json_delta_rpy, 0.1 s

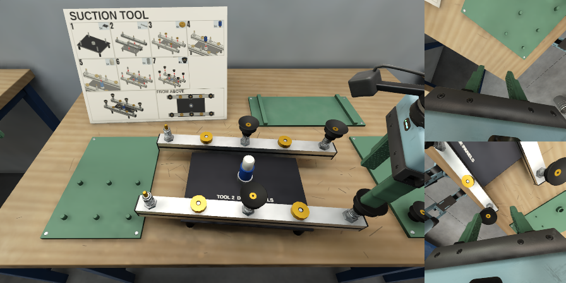R 349 -243 1016, 0 1 -100, 90 -44 0, 61. L 418 388 1017, 0 0 -100, -93 -37 0, 46. Base. Head 0 50. Camera 200 0 1282, 65 0 -76, 0 -100 0

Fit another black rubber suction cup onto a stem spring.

{"right": {"position": {"x": -0.3, "y": -23.4, "z": 0.0}}}
